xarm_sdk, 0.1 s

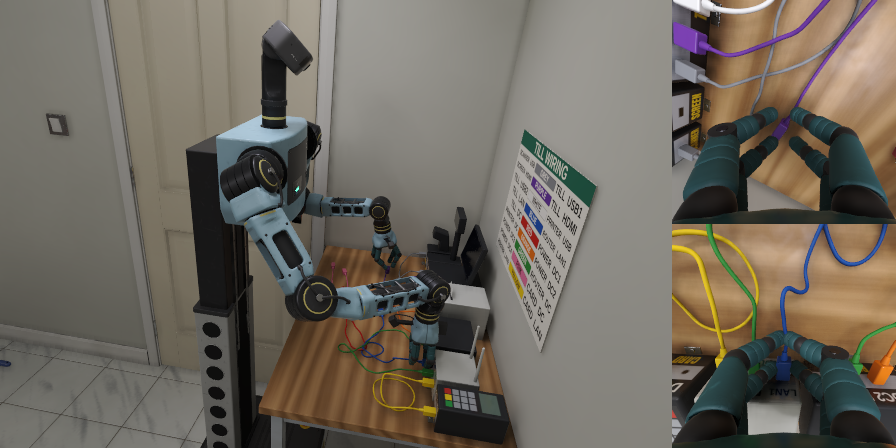R 486 -156 48, 1 -1 -100, -6 100 -1, 0, tips 19 -4 131, 19 5 131, -19 13 131, -19 -14 130. L 376 320 55, 22 4 -97, -90 -36 -22, 12, tips 19 14 131, 19 -14 131, -19 -14 131, -19 14 131. Base. Camera 367 -1021 798, -13 90 -41, 98 17 6
right.set_servo_cartesian([486.1, -156.2, 47.7, -179.6, 0.6, -176.3])
right.set_gripper_position(0)
right.move_thumb(19.3, -4.3, 131.5)
right.move_index(18.6, 5.4, 130.8)
right.move_middle(-18.6, 12.6, 130.6)
right.move_ring(-18.6, -13.7, 130.4)
left.set_servo_cartesian([375.9, 320.0, 54.7, -167.2, -2.3, -68.6])
left.set_gripper_position(89)
left.move_thumb(18.7, 13.9, 130.9)
left.move_index(18.6, -14.1, 130.9)
left.move_middle(-18.6, -14.1, 131.0)
left.move_ring(-18.6, 13.7, 130.8)
base.move(0.0, 0.0, 0.0)

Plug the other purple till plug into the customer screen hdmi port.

right.set_servo_cartesian([493.4, -155.9, 49.3, -179.7, 1.1, -176.3])
right.move_thumb(19.0, 25.8, 109.6)
right.move_index(18.6, -34.4, 97.9)
right.move_middle(-18.6, -28.0, 100.6)
right.move_ring(-18.6, 26.1, 101.5)
left.set_servo_cartesian([381.7, 325.5, 60.2, -179.6, 0.2, -67.8])
left.set_gripper_position(90)
left.move_thumb(18.7, 14.7, 130.9)
left.move_index(18.6, -14.2, 131.1)
left.move_middle(-18.6, -14.2, 131.1)
left.move_ring(-18.6, 13.6, 130.7)
base.move(0.1, 0.0, 0.0)
